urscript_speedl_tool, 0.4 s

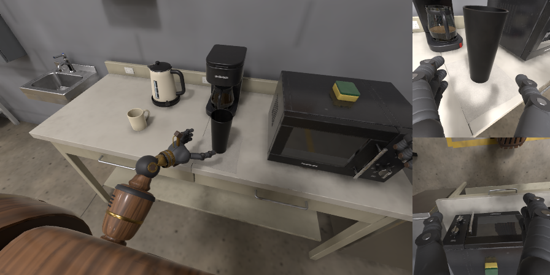R 454 264 200, 0 100 0, -97 0 25, 126, tips 0 -75 145, 23 74 147, 0 74 147, -23 74 147. L -24 541 495, 70 25 67, 69 0 -72, 116, tips 0 68 145, 23 -66 147, 0 -65 147, -23 -66 147. Camera 663, 0 71 70, 100 0 0

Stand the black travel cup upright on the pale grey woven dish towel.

halt
